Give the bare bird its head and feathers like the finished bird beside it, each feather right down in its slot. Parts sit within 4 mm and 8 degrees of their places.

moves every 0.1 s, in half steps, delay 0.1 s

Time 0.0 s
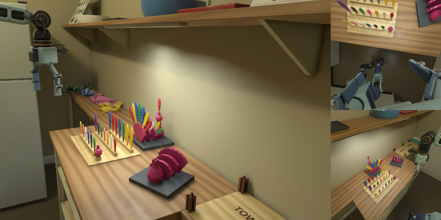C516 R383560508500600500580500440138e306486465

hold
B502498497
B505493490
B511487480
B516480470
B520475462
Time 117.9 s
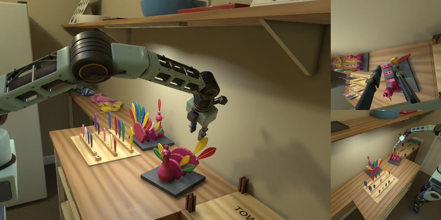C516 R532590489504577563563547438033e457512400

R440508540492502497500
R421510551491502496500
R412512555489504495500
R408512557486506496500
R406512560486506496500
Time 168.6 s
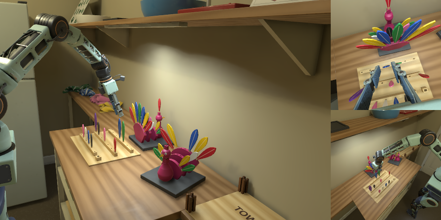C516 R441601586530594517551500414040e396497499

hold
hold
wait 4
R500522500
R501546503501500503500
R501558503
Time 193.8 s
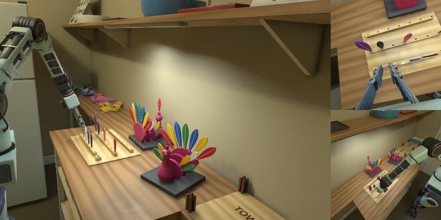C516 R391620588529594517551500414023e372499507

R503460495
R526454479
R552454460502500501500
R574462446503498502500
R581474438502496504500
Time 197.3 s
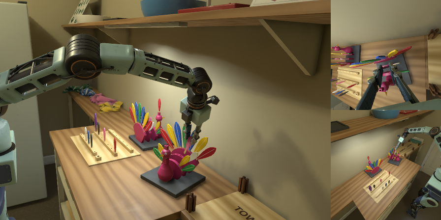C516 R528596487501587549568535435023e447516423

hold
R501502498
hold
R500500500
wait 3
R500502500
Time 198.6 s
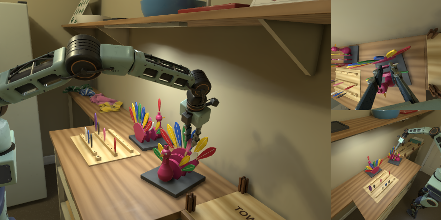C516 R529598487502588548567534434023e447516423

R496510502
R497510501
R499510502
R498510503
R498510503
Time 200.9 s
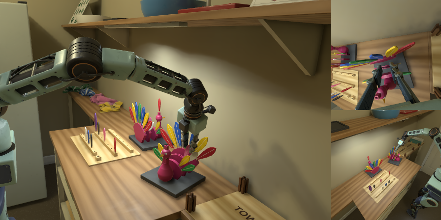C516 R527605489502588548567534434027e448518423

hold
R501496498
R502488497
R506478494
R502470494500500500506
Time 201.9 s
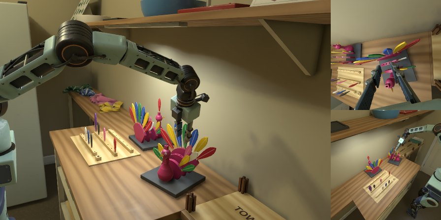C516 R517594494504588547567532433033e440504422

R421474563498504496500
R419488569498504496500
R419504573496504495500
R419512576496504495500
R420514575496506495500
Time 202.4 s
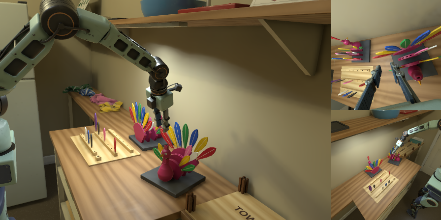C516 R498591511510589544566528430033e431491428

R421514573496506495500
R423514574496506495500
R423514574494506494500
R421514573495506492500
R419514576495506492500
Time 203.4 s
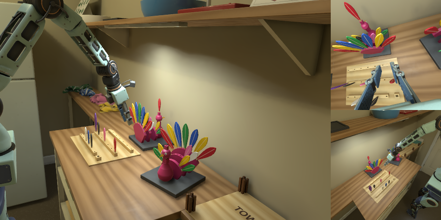C516 R456599552526590535559514420033e404478468

R422514576495506492500
R419514576495506492500
R420514575495506492500
R420516575495506492500
R420516575497506493500
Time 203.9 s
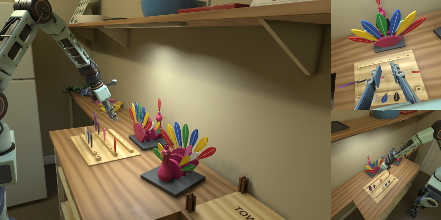C516 R435603573534589529555506417033e386483488

R420514575497504493500
R420514575496504495500
R429516568498504496500
R437518559499504497500
R455518543
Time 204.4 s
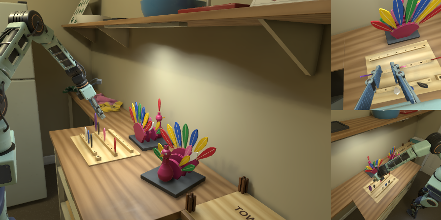C516 R414607593540589524551501414033e372494503

R473518527501500498500
R487516513
R494512506
R498506503
hold
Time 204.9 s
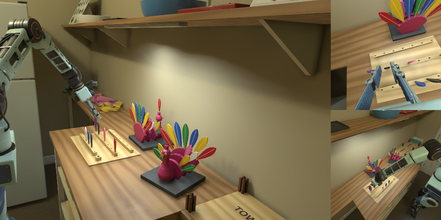C516 R409611598541588524551500414033e367501508

hold
R500500500
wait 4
R498516499
R498534499
R498544499
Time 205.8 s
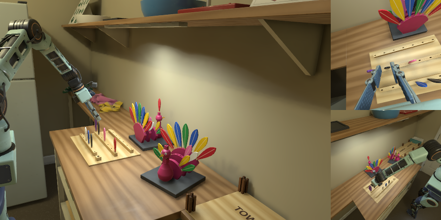C516 R408614598541588524551500414033e367503510

R500542500
R500532500
R499520502
hold
hold
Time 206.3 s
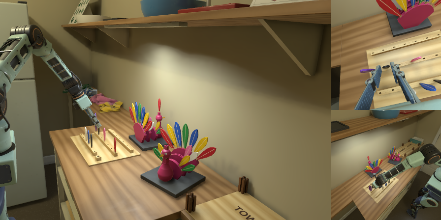C516 R408622598541588524551500414033e366507512

hold
R501500498500500500467
hold
hold
hold
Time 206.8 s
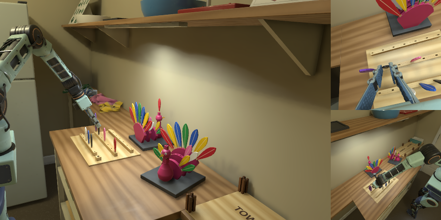C516 R408622598541588524551500414024e366507512

hold
hold
R500496500
R500486500
R500474500
R500464500e513480487
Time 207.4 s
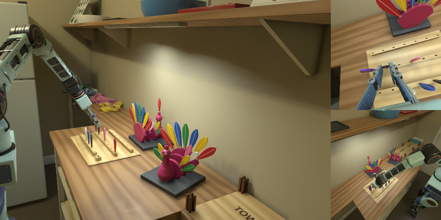C516 R408620598541588524551500414023e366505511

R516460487e520470480
R541462462e524458470
R564468442499498502500e531450460
R575474432501496503500e537450455
R580480428502496501500e542454454
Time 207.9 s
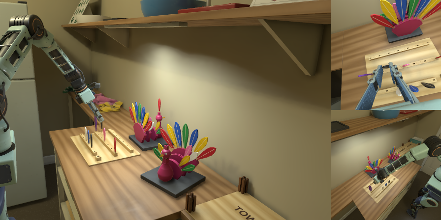C516 R416611591540588525552500414023e371496505

R583482425500496500500e544458455
R583484425500494500500
R580486428502494501500
R581486427502494501500
R579486427
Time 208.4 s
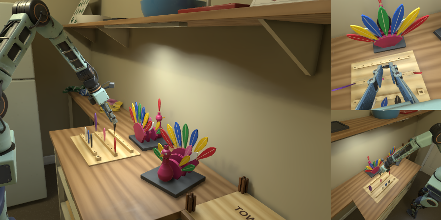C516 R438606571538588528556502417023e383485492

R581486427501494503500
R581486427502492501500
R581486427502492501500
R580486425502494501500
R583484428503494502500
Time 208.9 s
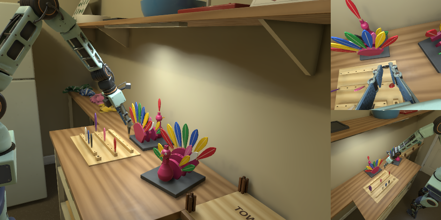C516 R462602548535588532561504421023e402479472

R581486427503494502500
R581486427502494501500
R583488425502492501500
R583488428502492501500
R584486426502494501500
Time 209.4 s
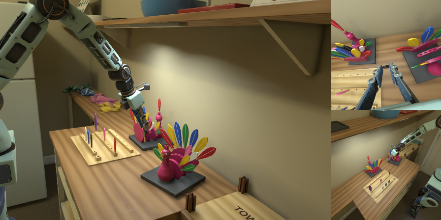C516 R481598530532588536566506425023e415480454

R583488425503496502500e551528411
R583488425504494501500e548534412
R585488424503494499500e543536420
R584490426502496501500
R574494434502496501500
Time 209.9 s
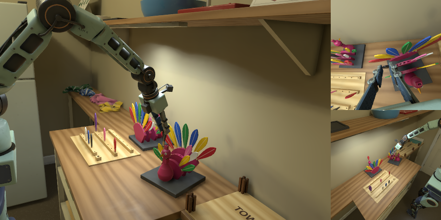C516 R504595509529587539570509429023e428488431

R564498442
R547500457
R530502476
R517504485
R511504490
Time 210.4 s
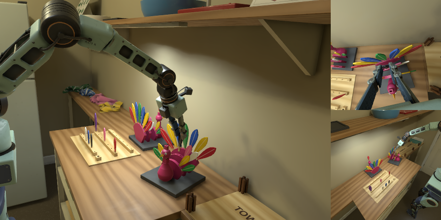C516 R519594495527587541571510431023e434496421

R505504496
hold
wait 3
R500500500
hold
hold
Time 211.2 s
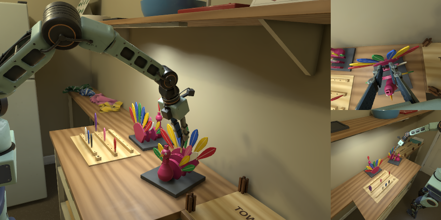C516 R520595494528587540571510430023e435497421

R500502500
R497504501501500498500
R497508501
R498508499
R500510500
R500512500
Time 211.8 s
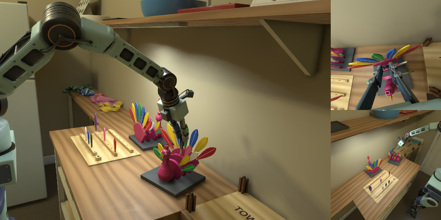C516 R520597494528587541571510430023e435497420

R499512502
R499510502
R499510502
R500510500
R499510502
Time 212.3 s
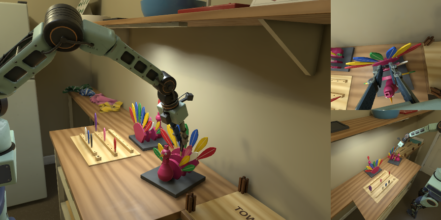C516 R520600494528587541571509430023e436498421

R500510500
R500510500
R500510500
R499510502
R499512502
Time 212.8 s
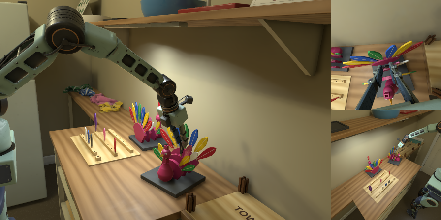C516 R519602494528587541571509430023e437499421

hold
R500504500
R500500500
hold
hold
hold
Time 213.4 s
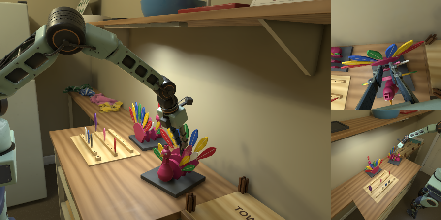C516 R519603495528587541571509430023e437500421

hold
hold
R500500500500500500510
R500500500500500500505
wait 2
R500496500
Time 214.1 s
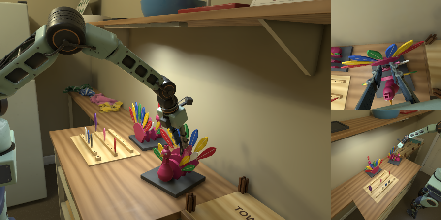C516 R519603495528587541571509430028e437500421

R501490498
R501482498
R502474497
R491470499500500500504
R470470502
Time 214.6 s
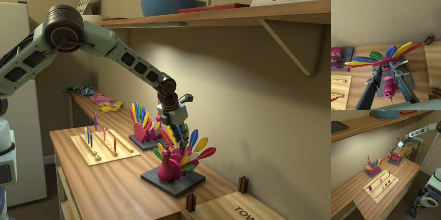C516 R520600494528587541571509430028e436498421

R448480514499500502500
R436494532497502501500
R425506549496502502500
R414510558495504504500
R409510562495504504500
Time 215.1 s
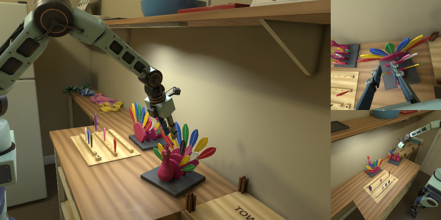C516 R506596501528588539570509429032e428488426

R406510563495504504500
R407510561492506505500
R406510563492506505500
R408510564492506505500
R407510561493506507500
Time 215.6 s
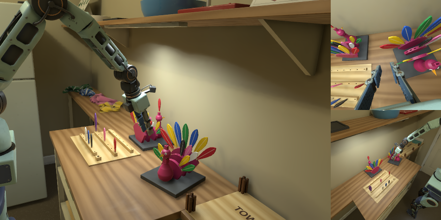C516 R481599518527590533566507426032e416479445

R407510561493506507500
R408510564492506505500
R407510566492506505500e462500559
R405510565492506505500e467504555
R410510561492508505500
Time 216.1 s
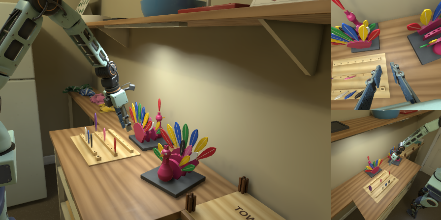C516 R456601536524594526562506421032e404476463

R408510564492508505500
R406510563493506507500
R406510563494506506500
R409510562494506506500
R408512564494504506500
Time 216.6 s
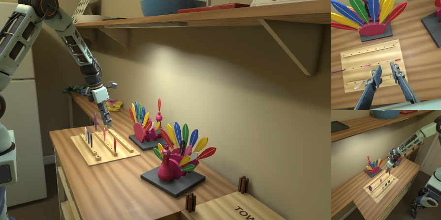C516 R431604554521596517556503417032e396479478

R408510564495504504500
R408510564495504504500
R415510557496504502500
R428514548498504503500
R448516535499502502500
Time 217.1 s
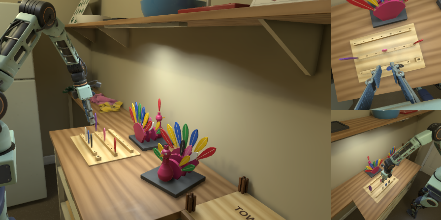C516 R406607571519598511552500415032e388487492

R470518521
R485516509
R492512505
hold
R499502502
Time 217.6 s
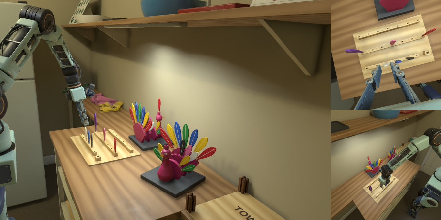C516 R398611577518598510551499414032e384491498

hold
hold
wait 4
R500514500
R502532501
R502542501
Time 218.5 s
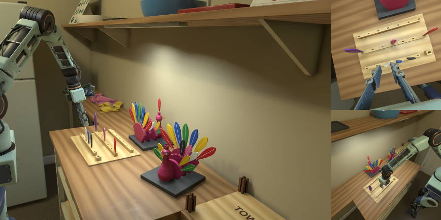C516 R398613577518598511551500414032e384492498

R500538500
R498528499
R500520500
R502508501502500501500
Re508500498
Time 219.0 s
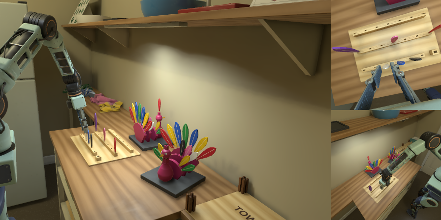C516 R398621577518598511551500414032e384496502

hold
R498500499500500500468
hold
R500500500
hold
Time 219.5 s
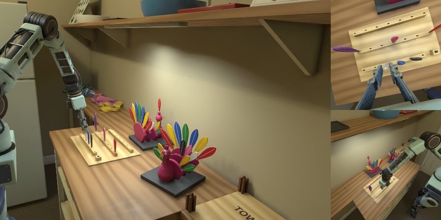C516 R398621577518598511551501414023e385496502

hold
R500492500
R501482498
R501468498
R506458499
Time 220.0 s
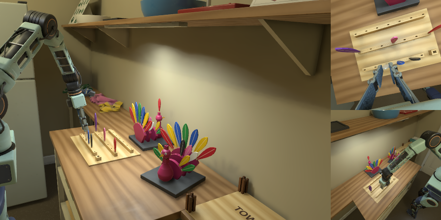C516 R398618577518598511551501414023e385494500

R528448494498500499500
R556444487497500498500
R581454474493498496500
R596470463490496493500
R602484454488494490500
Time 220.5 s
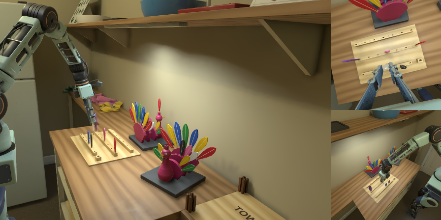C516 R412606572520598508552496415023e389489494

R599488450486492488500
R598490445484492487500
R598492445483492486500
R597496444482492484500e523504491
R598496442482492484500
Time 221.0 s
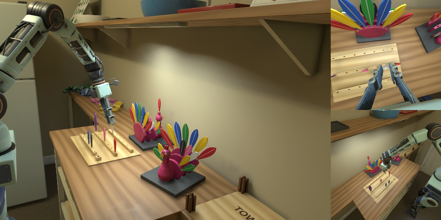C516 R441603556532595495557477421023e397488489

R598498442481490485500
R598498442479490484500
R597500444480490482500
R596500441482490484500
R594500440484492485500
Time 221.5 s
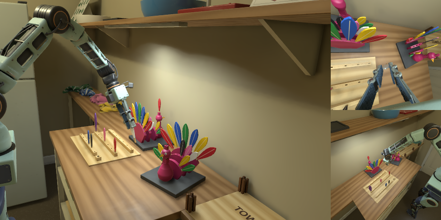C516 R465602541544588483559457432023e401490489

R595500438484492485500
R593502439484492487500
R587502440488494490500
R577504448489496491500
R561502458493496493500
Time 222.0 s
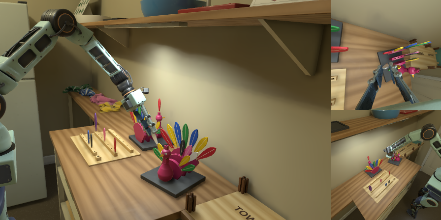C516 R490603524555580474558442443023e407493488

R540502471
R526500479
R515500488
R509500494
hold
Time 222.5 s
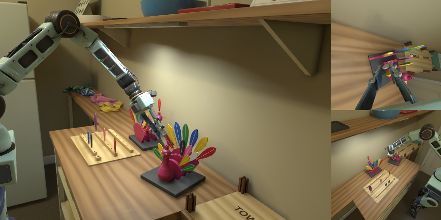C516 R498603518557578473557439445023e411494486

hold
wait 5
R501502498500498500500
R503504499501496498500
R504506498
R505508496
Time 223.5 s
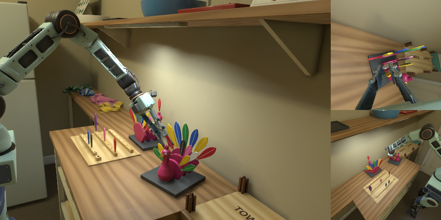C516 R499604518558577474558439446023e411494486

R505508496
R505508496
R503508495
R506508494
R506508494
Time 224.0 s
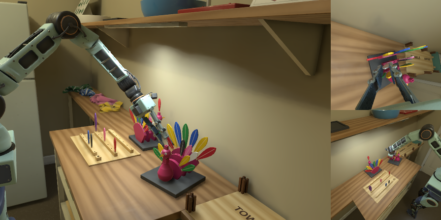C516 R500606517558577475558439446023e412495487

R505506496
R504506498
R505508496
R505508496
R505508496
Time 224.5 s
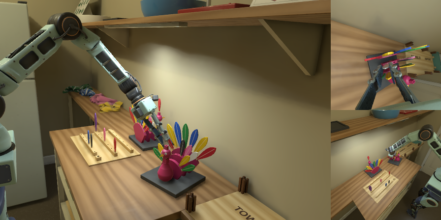C516 R501608515558577475558439446023e413496487

R503508495
R503508495
R502506497
R502506497
hold
